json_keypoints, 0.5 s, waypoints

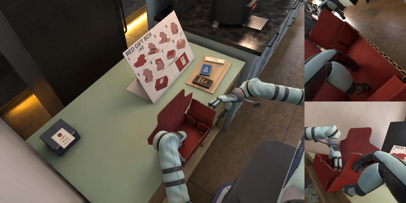R 380 -150 80, 11 74 -66, 72 40 57, 39, tips 13 13 105, 18 65 105, 3 65 105. L 450 32 16, 13 -2 -99, 3 100 -2, 39, tips 13 -13 104, 18 -64 106, 3 -65 105. Base. Camera 237 406 853, 42 -47 -78, -80 -60 -7
{"right": {"points": [366.8, -238.6, 159.5, 358.5, -161.7, 63.0, 401.0, -137.7, 96.9], "thumb": [12.6, 13.0, 104.6], "index": [18.1, 64.6, 105.1], "middle": [3.2, 65.4, 105.1]}, "left": {"points": [434.6, 34.2, 134.7, 450.6, 61.1, 15.2, 448.7, 2.3, 16.2], "thumb": [13.4, -13.4, 104.4], "index": [17.6, -64.4, 105.7], "middle": [3.4, -65.4, 105.1]}, "base": [0.0, 0.0, 0.000]}

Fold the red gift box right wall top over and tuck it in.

{"right": {"points": [380.6, -189.2, 182.3, 395.4, -139.8, 69.7, 411.1, -95.4, 107.5], "thumb": [12.7, 13.6, 104.6], "index": [18.3, 66.1, 105.2], "middle": [3.2, 65.9, 104.7]}, "left": {"points": [434.6, 32.5, 122.7, 450.5, 64.3, 3.6, 448.5, -0.5, 3.7], "thumb": [13.4, -13.4, 105.4], "index": [19.6, -76.4, 105.7], "middle": [3.4, -65.0, 105.0]}}
